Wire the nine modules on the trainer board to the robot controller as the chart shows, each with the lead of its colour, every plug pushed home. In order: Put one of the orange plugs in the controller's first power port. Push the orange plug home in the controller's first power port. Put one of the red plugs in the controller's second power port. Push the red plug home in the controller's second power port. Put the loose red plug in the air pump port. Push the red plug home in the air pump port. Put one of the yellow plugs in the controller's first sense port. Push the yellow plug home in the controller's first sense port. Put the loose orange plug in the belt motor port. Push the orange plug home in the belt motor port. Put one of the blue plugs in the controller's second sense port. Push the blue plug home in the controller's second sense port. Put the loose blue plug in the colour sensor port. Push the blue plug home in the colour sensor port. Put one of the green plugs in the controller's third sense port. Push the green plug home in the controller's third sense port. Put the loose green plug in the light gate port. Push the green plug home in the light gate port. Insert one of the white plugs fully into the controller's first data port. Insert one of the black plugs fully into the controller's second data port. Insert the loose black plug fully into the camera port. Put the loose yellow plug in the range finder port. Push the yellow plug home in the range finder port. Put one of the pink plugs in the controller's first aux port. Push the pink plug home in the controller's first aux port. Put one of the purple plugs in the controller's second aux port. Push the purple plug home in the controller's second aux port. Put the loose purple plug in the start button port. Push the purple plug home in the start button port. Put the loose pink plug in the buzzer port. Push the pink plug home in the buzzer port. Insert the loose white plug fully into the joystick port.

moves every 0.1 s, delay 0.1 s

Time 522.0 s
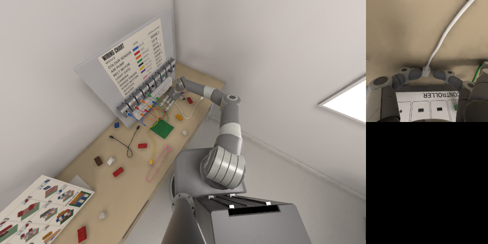C562 R468729431458590515452493413027t500474657i530626656m500525660r470624657e567644354 E496562

Ri500498501m500497501
R501497500t500501501m500498500
R502493499t500502501r500500501
R503485498
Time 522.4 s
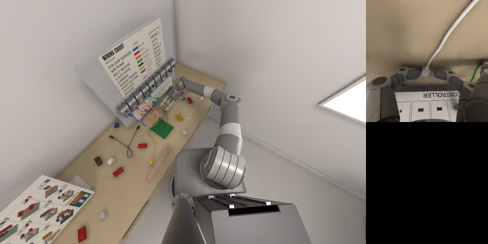C562 R468729431458590515452492413029t500472658i530624657m500525661r470624657e567643354 E496562

R505475497t500501500i500501500r500500501e512487499
R507464497500499500500e514483499
R508457497500498500500e513479500
R509454498500496500500r500501499e513473500
